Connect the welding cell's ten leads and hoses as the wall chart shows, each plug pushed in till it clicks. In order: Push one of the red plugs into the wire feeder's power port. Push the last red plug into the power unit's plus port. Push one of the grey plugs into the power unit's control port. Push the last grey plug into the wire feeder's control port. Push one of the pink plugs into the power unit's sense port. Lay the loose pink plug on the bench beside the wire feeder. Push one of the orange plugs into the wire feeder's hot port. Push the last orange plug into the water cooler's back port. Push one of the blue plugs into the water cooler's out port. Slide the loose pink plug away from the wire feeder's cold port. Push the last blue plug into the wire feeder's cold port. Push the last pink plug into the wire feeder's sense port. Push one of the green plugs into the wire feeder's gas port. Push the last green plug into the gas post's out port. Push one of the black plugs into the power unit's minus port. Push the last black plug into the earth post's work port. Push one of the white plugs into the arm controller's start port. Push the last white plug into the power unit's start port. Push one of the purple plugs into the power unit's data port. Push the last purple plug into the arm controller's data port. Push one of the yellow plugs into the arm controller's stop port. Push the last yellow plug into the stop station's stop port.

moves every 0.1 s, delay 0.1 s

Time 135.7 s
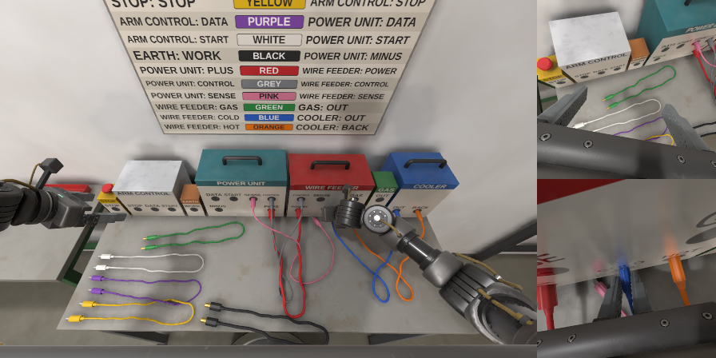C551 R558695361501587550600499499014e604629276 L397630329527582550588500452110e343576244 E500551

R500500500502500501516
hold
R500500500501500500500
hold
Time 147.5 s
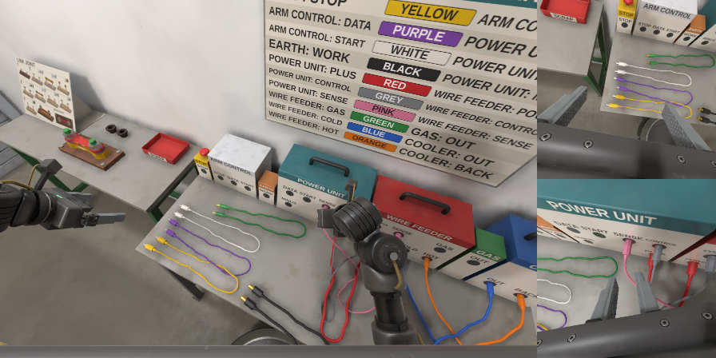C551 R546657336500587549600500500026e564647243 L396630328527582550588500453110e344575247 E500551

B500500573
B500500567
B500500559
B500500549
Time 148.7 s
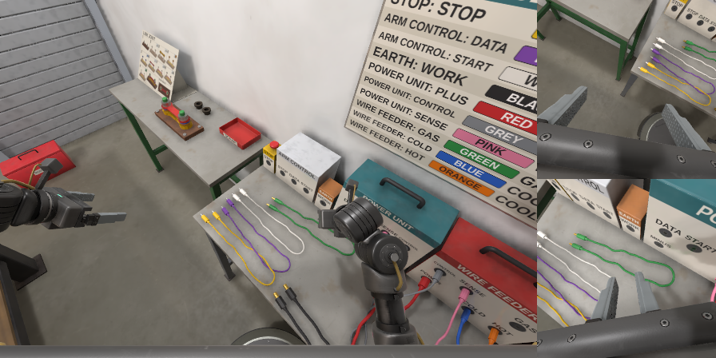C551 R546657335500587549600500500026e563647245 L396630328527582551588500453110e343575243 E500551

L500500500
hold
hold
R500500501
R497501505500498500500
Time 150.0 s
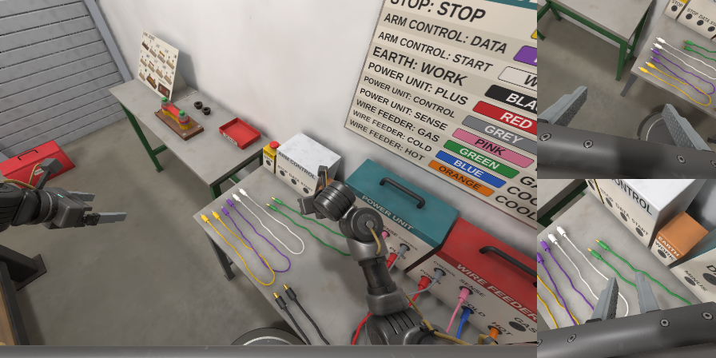C551 R531664355488585552596496529026e566643262 L396630328527582551588500453110e343575243 E500551

R468518535501478500500e503482543
R473519531500479500500e503480542
R479518526499481500500e504478541
R485516522498483500500e505477538
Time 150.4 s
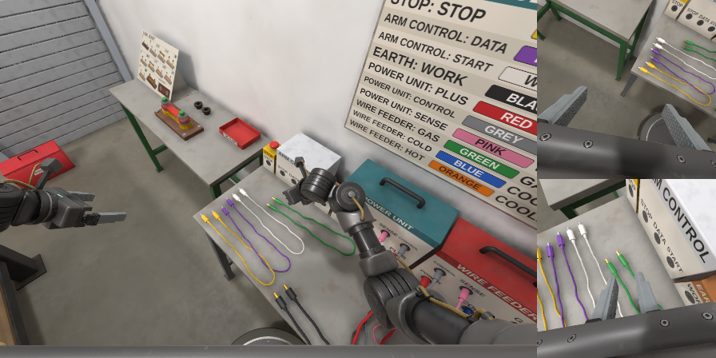C551 R518672370474584547583494556026e567636280 L397630328527582551588500453110e343575243 E500551

R490513518497484500500e504476535
R495510514497486501500e504476531
R499508510497489501500e504479526
R503506508497492501500e504482521
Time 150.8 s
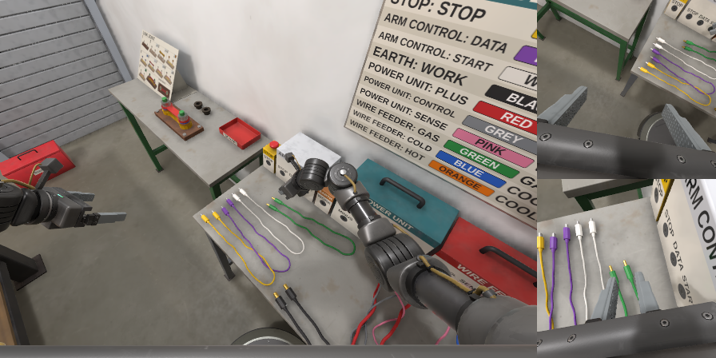C551 R513678378464586536567497574026e569624297 L397630328527582551588500453110e343575243 E500551

R504504506497494501500e503485516
R503502504e502489511
R501500502499498500500
hold
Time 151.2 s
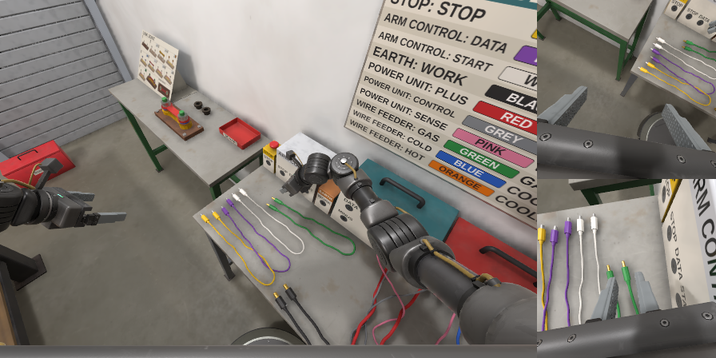C551 R514680381461587531561500579026e570620301 L396630328527582551588500453110e343575243 E500551

hold
hold
R495507499
R490515499501499500500
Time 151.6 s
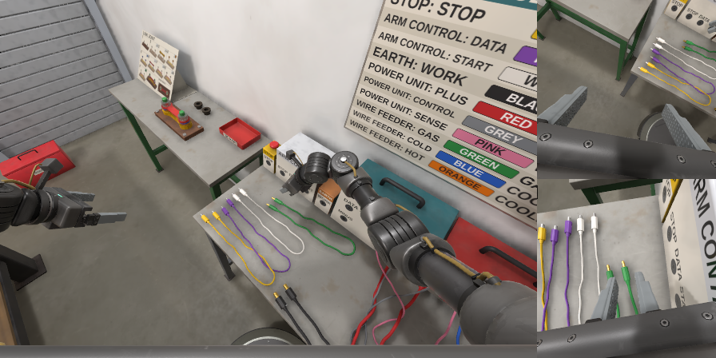C551 R514680381460587530561500579026e569620302 L397630328527582551588500453110e343576243 E500551

R491521498
R497520500500499500500
R500518499
R501513500
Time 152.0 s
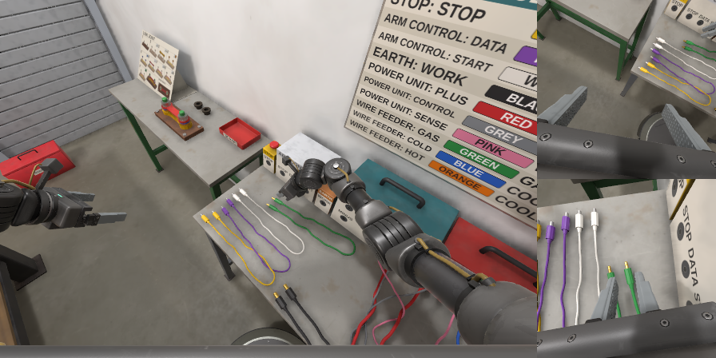C551 R512687380460587530560500580026e567620302 L397630328527582551588500453110e343576243 E500551

R501509500
hold
R500500500
hold
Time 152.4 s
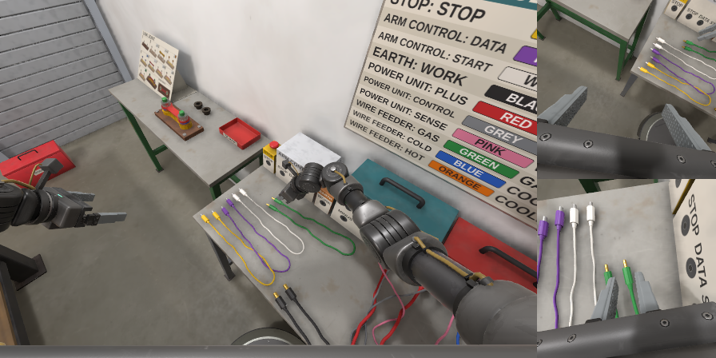C551 R511691380460587530560500580026e566619302 L396630328527582551588500453110e343576243 E500551

R499502500
R495514503500499500500
R491525505500498501500
R493526503500498500500
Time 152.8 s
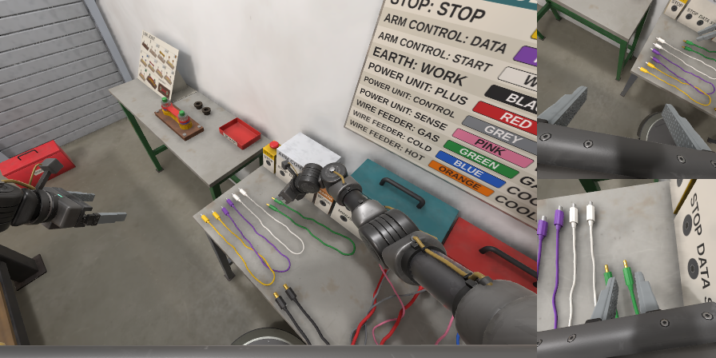C551 R510695381459587529559500581026e560616305 L396630329527582551588500453110e343576243 E500551

R498520503
R502514503e480483512
R501511500e483485509
R499509497
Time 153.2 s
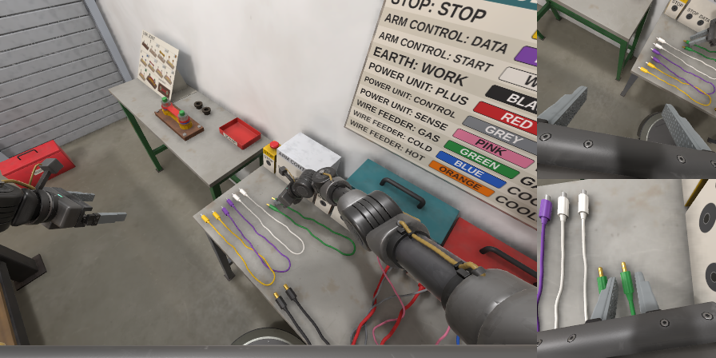C551 R509702382459586529558500582026e554610309 L397630328527582550588500453110e344575243 E500551

R499505498
hold
hold
hold
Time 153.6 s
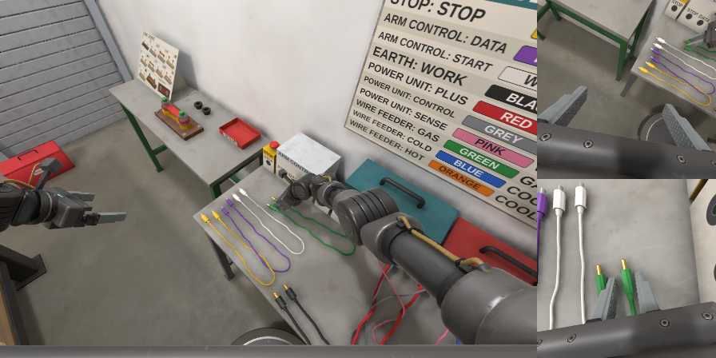C551 R509704382459587529558500582026e551609310 L397630328527582551588500453110e343575243 E500551

R500500500500500500474
hold
hold
hold
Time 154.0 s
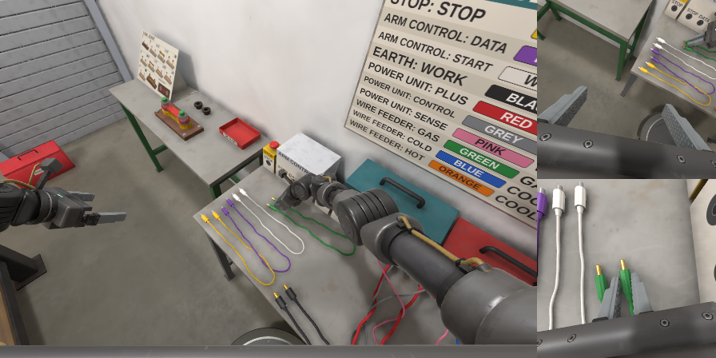C551 R509705382459587529558500582015e551609310 L396630328527582551588500453110e343575243 E500551

hold
hold
R501496501e508512492
R499490497e519525482
R499485490499501501500e527533474
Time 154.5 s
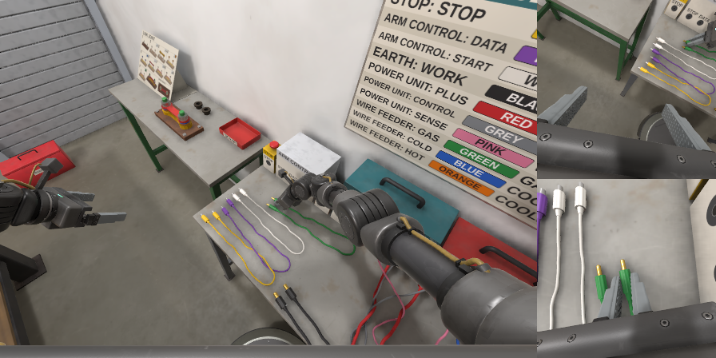C551 R509703382459587529558500582014e555614307 L397630328527582550588500453110e343575243 E500551

R500480482498503502500e528532471
R507476475496506504500
R515473467494509506500
R523474460492512507500
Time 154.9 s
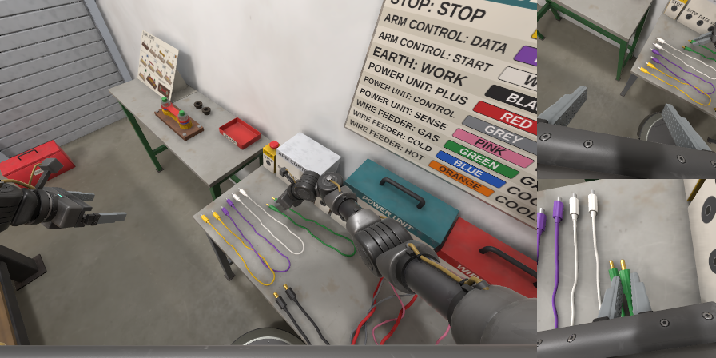C551 R509696375459586528561503579014e563624297 L396630328527582551588500453110e343576243 E500551

R529476457492514508500
R533480456492515508500
R536483457492515508500
R537485458493515509500e528513465
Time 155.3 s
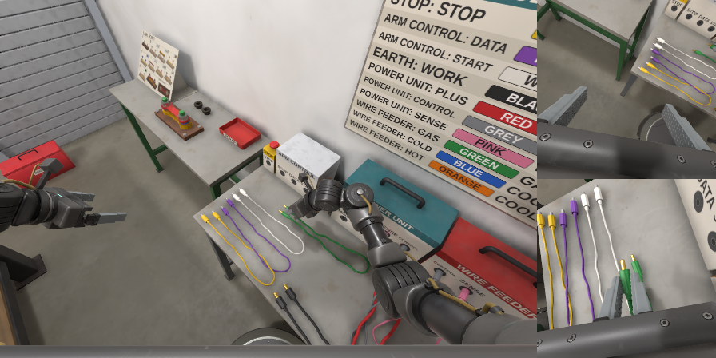C551 R520686358455585528574518565014e572636279 L397630328527582550588500453110e343576243 E500551

R538487459494516509500e545507465
R539488458494516509500e556502462
R540488458495516509500e559496458
R540489458496516508500e550495451
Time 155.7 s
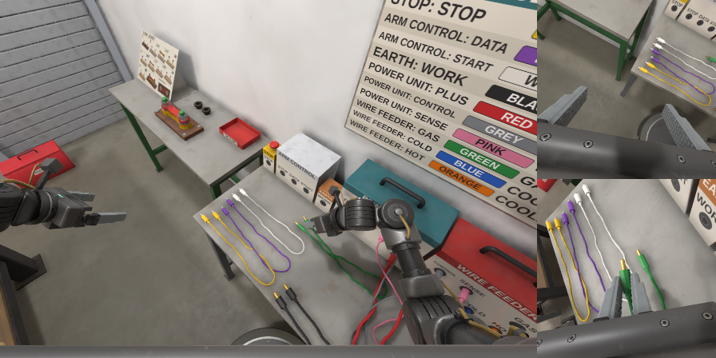C551 R536680341452582532584531545013e588640263 L397630328527582550588500453110e343575243 E500551

R540489459497516507500e536496445
R541491460498517506500e525497441
R543492461499518504500
R544493462500518503500
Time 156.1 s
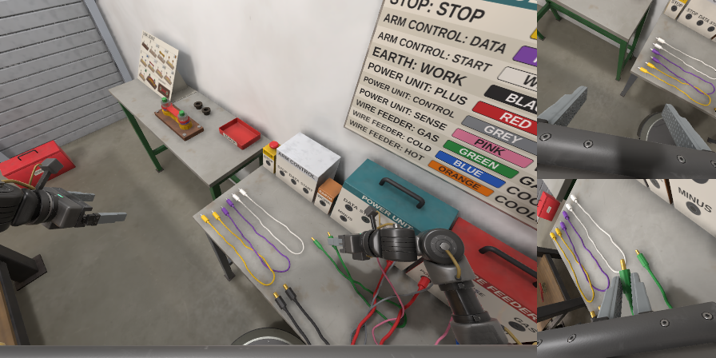C551 R554675322453579541589542520014e607638235 L397630328527582550588500453110e343576243 E500551

R546493463500517501500
R547494462500517499500
R547495462500518498500
R548496462500518496500e494482438
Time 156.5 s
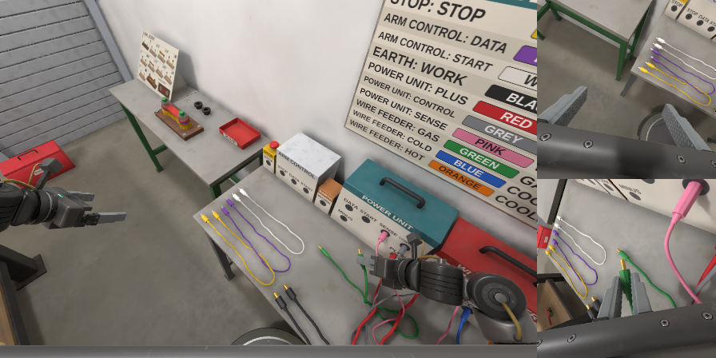C551 R570672308462578549590543501014e611633216 L396630328527582551588500453110e343575243 E500551

R548497463499517494500
R549498463499517493500
R550499463498517492500
R551499463497517491500
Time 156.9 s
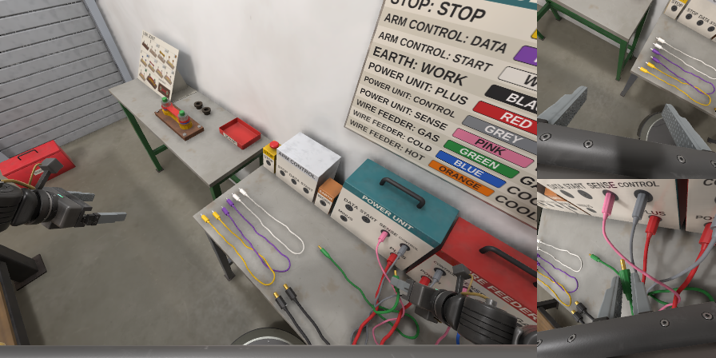C551 R590671292480580556590537479014e609624192 L397630329527582551588500453110e343575243 E500551

R551499463497517491500
R552500463496516490500
R552501464495515490500e485487477
R553502465494515490500e488489483
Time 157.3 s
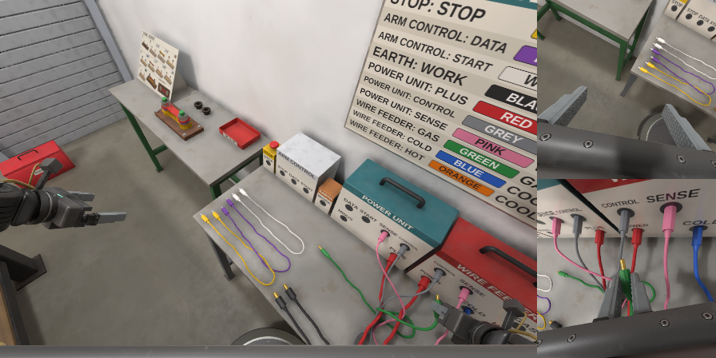C551 R611670277504584555587525456014e603616176 L396630328527582551588500453110e343575243 E500551

R554503466493515490500e493491488
R553504471493514491500e499494494
R549505477494512492500e503498500
R543506485494509494500e506502503
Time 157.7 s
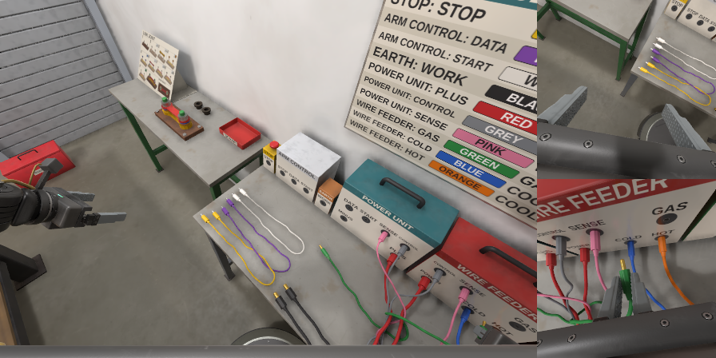C551 R632671264525586544578509438014e600612171 L397630328527582551588500453110e343575243 E500551

R534506493496506496500e508503508
R525506499497504497500e509503509
R517506504e508504508
R509504504
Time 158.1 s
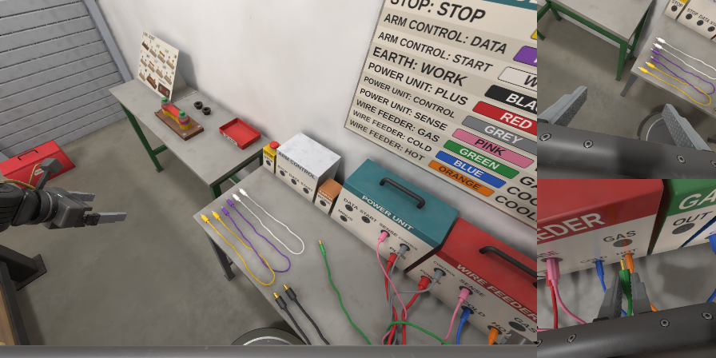C551 R648675260535586535571500429014e603614174 L396630328527582551588500453110e343576243 E500551

hold
R500500501
hold
hold
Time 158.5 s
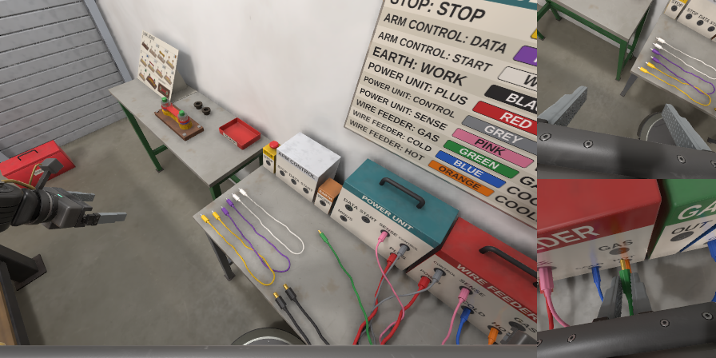C551 R649675261536586535571500429014e604614175 L396630328527582551588500453110e343576243 E500551

hold
hold
hold
hold
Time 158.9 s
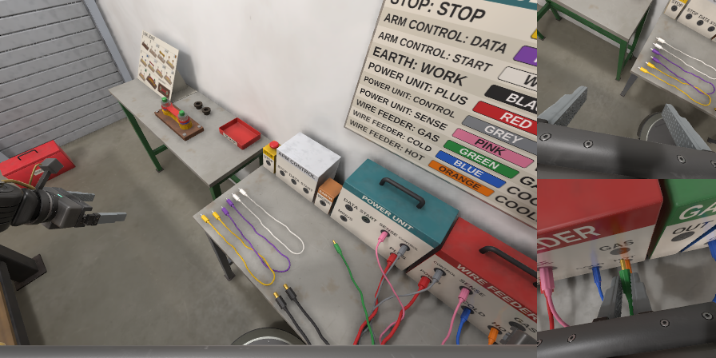C551 R649675261536586535571500429014e604614175 L396630328527582551588500453110e343576243 E500551

hold
R502500502
R505500504500499501500
R506500505
R506500505
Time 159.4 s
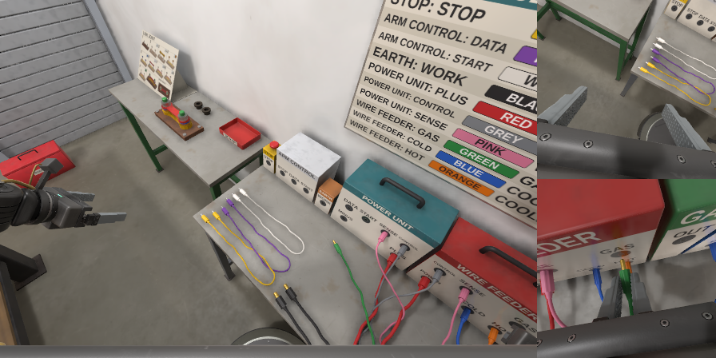C551 R651675262535587536571500430014e606614176 L397630328527582551588500453110e343576243 E500551

R505500506
R505499506
hold
hold
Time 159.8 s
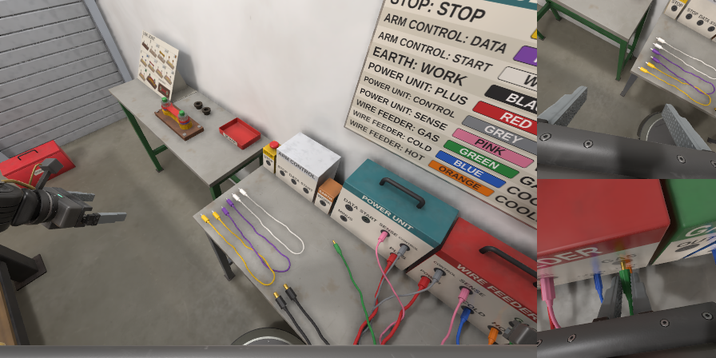C551 R653675264534587535571500430014e609614178 L397630328527582551588500453110e343576243 E500551

hold
R507499506
R511499511
R511499510
R509499509
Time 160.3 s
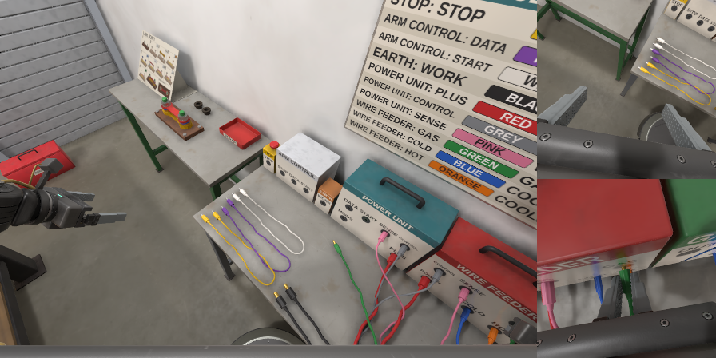C551 R655675266534587535572500430014e613614181 L397630329527582551588500453110e344576244 E500551

hold
hold
R504499502
R501499500502501498516
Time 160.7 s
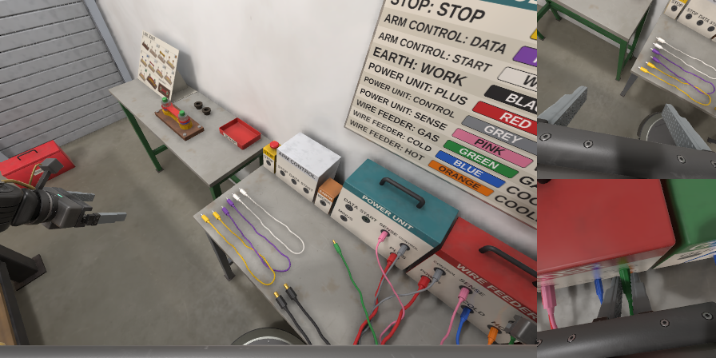C551 R655675267533588535572500430014e614614182 L397630329527582551588500453110e344576244 E500551

hold
R500499500501500499500
hold
R498498498
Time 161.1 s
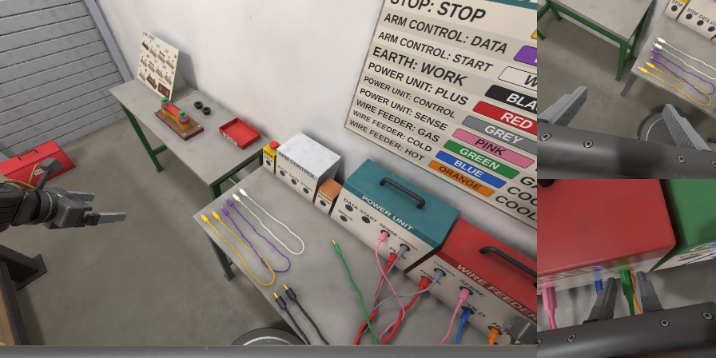C551 R655675266535587536571500430030e611614180 L396630328527582550588500453110e343576243 E500551

R495489495
R491479492
R486469493502498502500
R481463497504495505500
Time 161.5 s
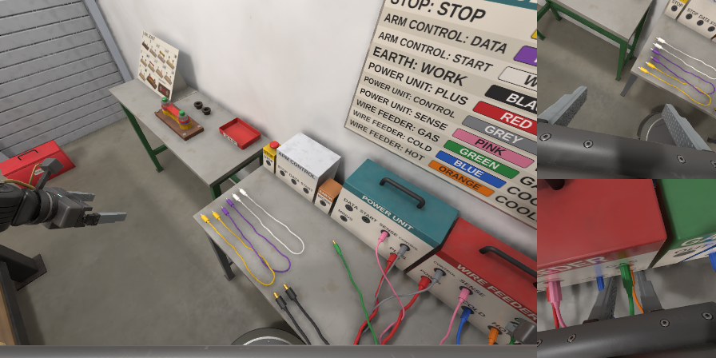C551 R652669264535587536571501430030e613609176 L396630328527582551588500453110e343576243 E500551

R470464506506492508500e513480493
R461468514507490511496e511488499
R455475522507488512500e513493504
R452482528507487513500
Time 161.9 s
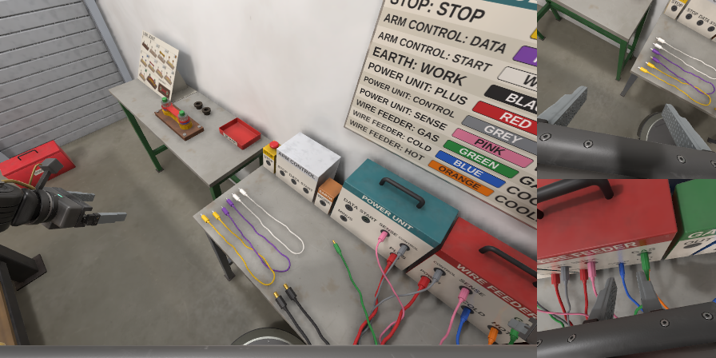C551 R639655267520586547578515439027e619602175 L397630329527582551588500453110e343576243 E500551

R451490532507486513500
R451494533506485513500
R450498534504485512500
R451502535503485510500
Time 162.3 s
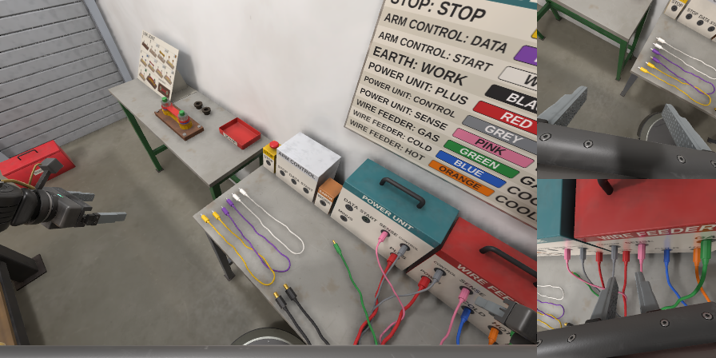C551 R621651278498583555583532455026e623603180 L397630328527582551588500453110e343575243 E500551

R453506535502484508500
R454508535501484506500e523507546
R455510534499484503500e525505553
R457513534498484501500
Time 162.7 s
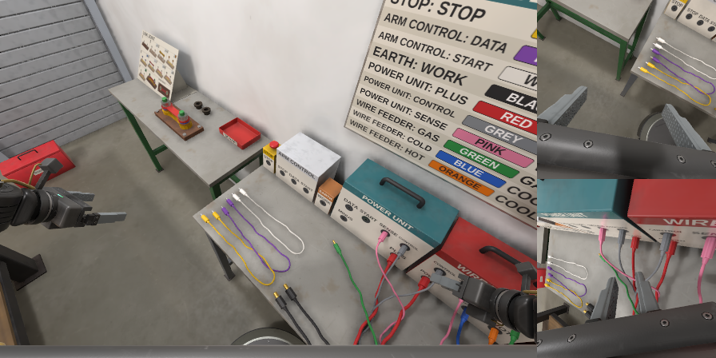C551 R599654294475581554587543476026e634608202 L396630328527582551588500453110e343575243 E500551

R459516534498484498500
R460518534498484495500e507514569
R461521534498485492500e504510571
R464524533498486490500e495511569
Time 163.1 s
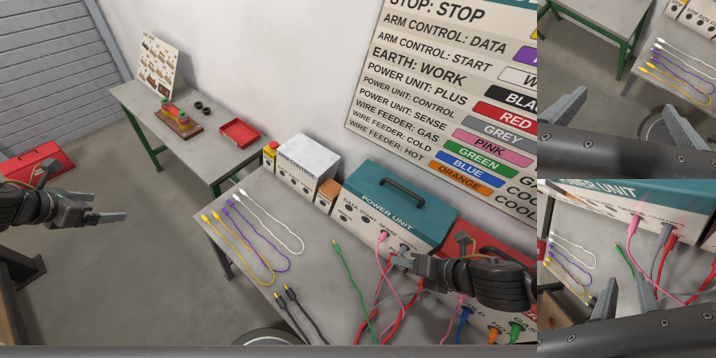C551 R584660306468583546592540493026e636614222 L396630328527582551588500453110e343576243 E500551

R466526532499486488500e487512566
R469528531500486487500e482511561
R473532529500486486500e474516549
R476535527501487486500e466522535
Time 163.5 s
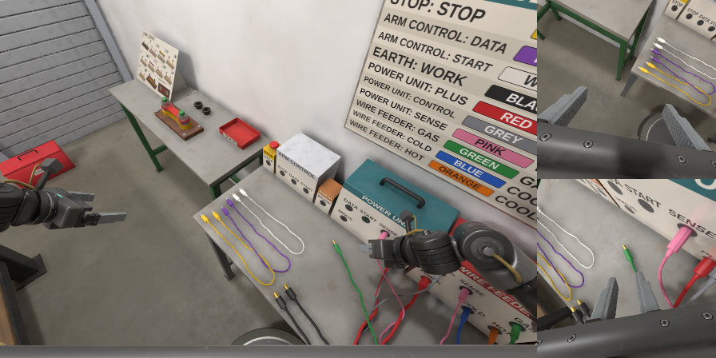C551 R569672321475589538597522514026e629620254 L397630328527582550588500453110e343575243 E500551

R482535521502489487500
R489532515502492489500
R495528509502494492500
R499522504501496494500
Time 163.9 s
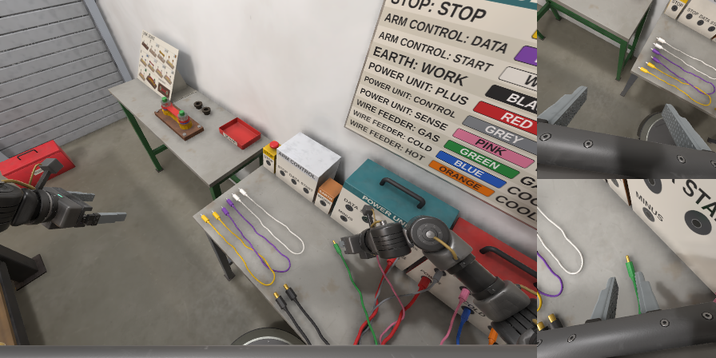C551 R562685328484592537596506527026e619626259 L397630328527582550588500453110e343575243 E500551

R502513501501498497500
hold
hold
R500499500500500500500
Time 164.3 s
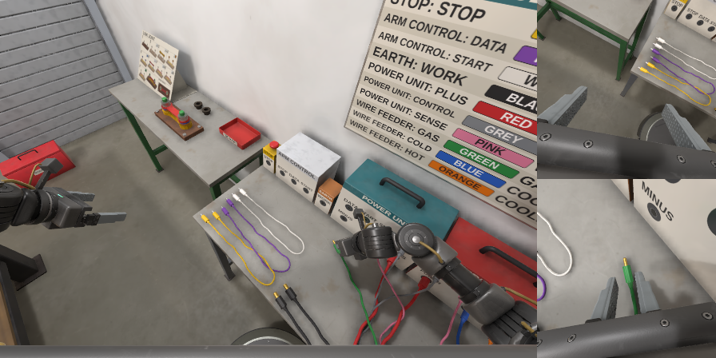C551 R562691330487592537595500531026e617628258 L396630328527582551588500453110e343576243 E500551

hold
R500500500
R500502500
R499514503
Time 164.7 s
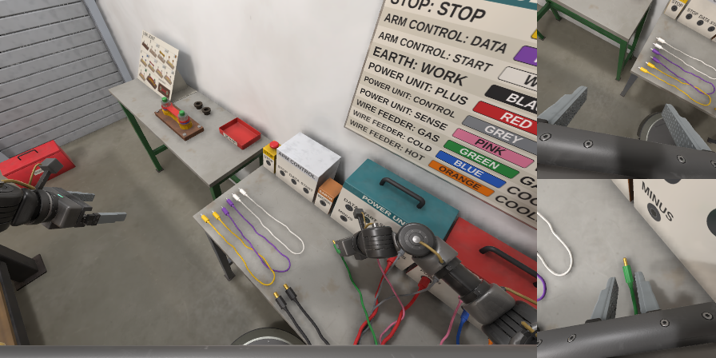C551 R562691330487592537595500531026e617628258 L397630328527582551588500453110e343576243 E500551

R498526506500499500500
R498528505
R499522502
R500516500
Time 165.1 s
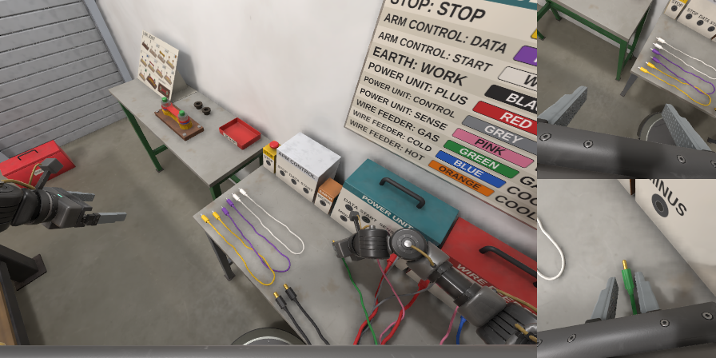C551 R561699332487592537595500532026e615630258 L396630328527582551588500453110e343576243 E500551

R501511499
R500507499
R500504500
hold
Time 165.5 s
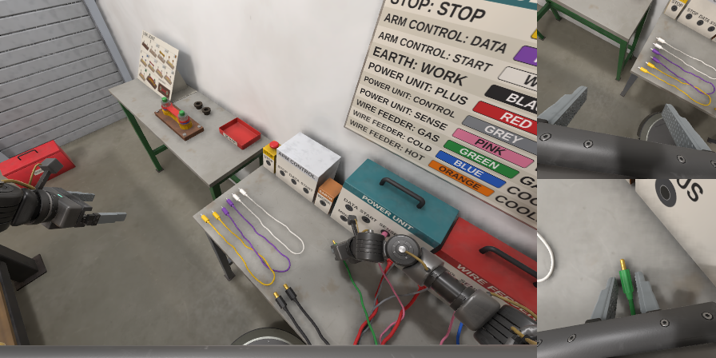C551 R561704332487592537595500532026e614631257 L396630328527582551588500453110e343575243 E500551

hold
R500500500500500500474
hold
hold
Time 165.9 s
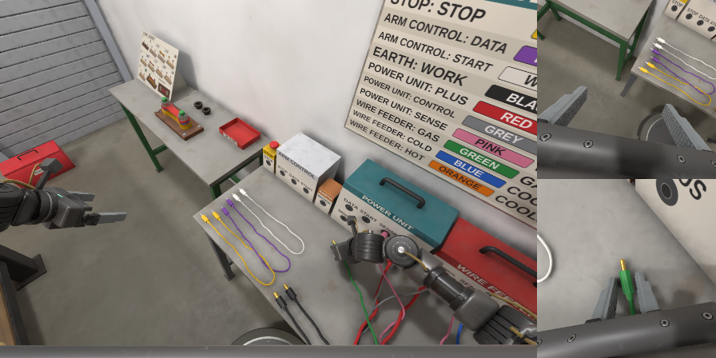C551 R561705332487592537595500532026e614631257 L396630328527582551588500453110e343576243 E500551

hold
hold
hold
R500499500
R499493498
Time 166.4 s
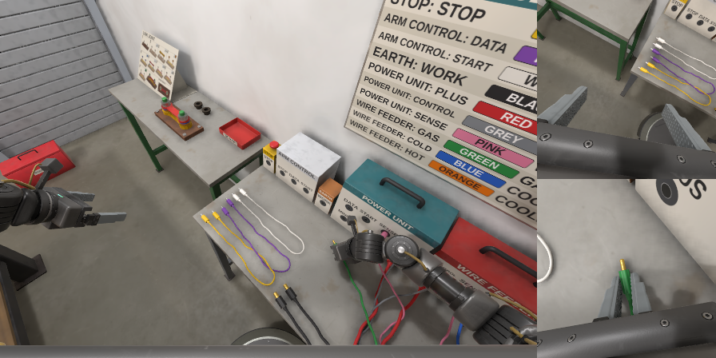C551 R561705332487592537595500532014e614631257 L397630328527582551588500453110e343576243 E500551

R497486496
R496479493500501500500
R494473490500502500500
R493465484500505500500e501499499
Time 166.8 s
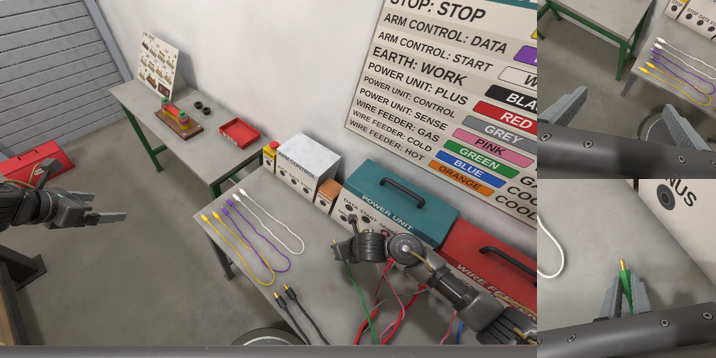C551 R560697329488592537595500531014e615631256 L396630328527582550588500453110e343576243 E500551

R492461478500506500500e498501502
R494468478500506499500e495502504
R497479481499505499500
R497484483499504500500
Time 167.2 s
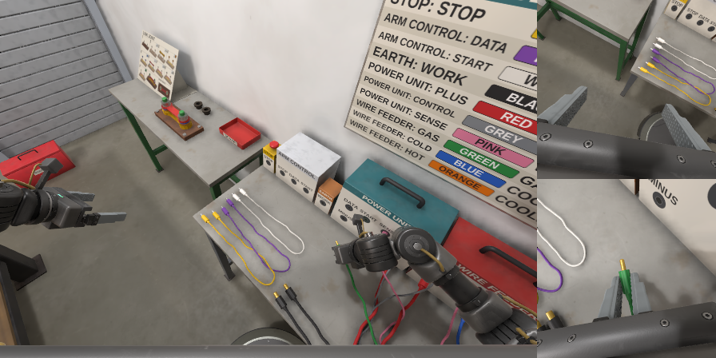C551 R557683321491592539597500523014e614631256 L397630329527582551588500453110e343576243 E500551

R496485485500503500500e505490524
R496486484500503500500e520471543
R499489483499503500500e525460552
R500491480498503500500e518458555
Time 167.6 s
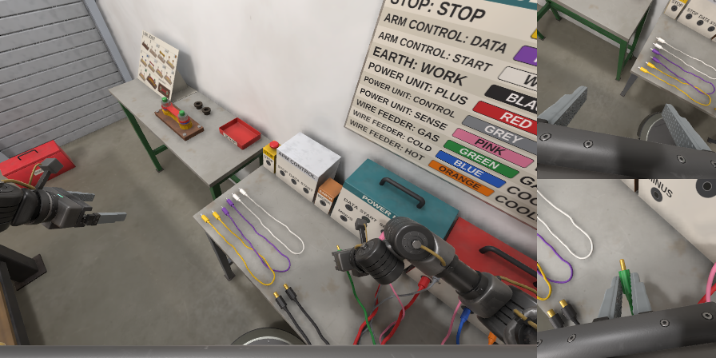C551 R555677314492591540598500519014e619622270 L396630328527582551588500453110e343576243 E500551

R501493481498503500500e509460552
R502496488e503473534
R502499495e501488515
hold
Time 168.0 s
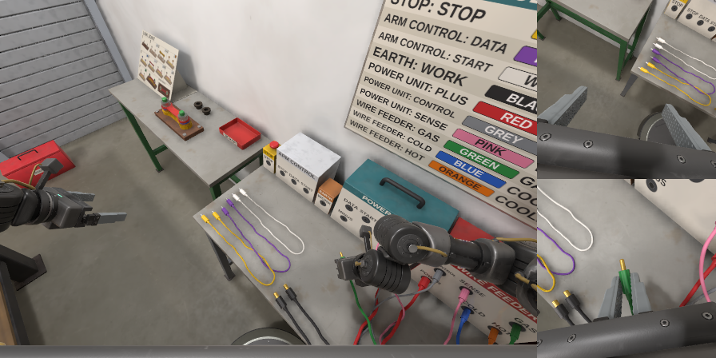C551 R556676308494592539599500516014e622611284 L397630328527582550588500453110e343576243 E500551

hold
B500500499
B500500494
B500500483
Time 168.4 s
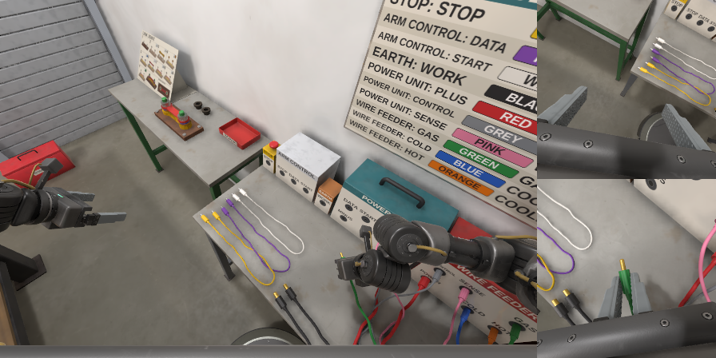C551 R556676309493592538599500516014e621611284 L396630328527582551588500453110e343575243 E500551

B500500470
R502500499 B500500458
L503499501 B500500449
B500500440
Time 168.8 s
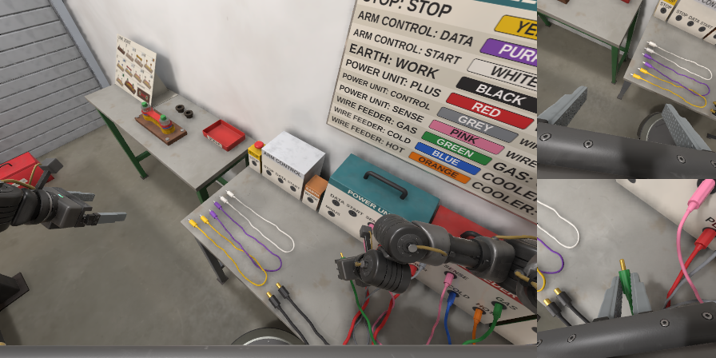C551 R556675308494592538599500516014e622611284 L397630329527582551588500453110e343576243 E500551

B500500432
L500500500 B500500426
B500500422
R501500499 L501500500 B500500417
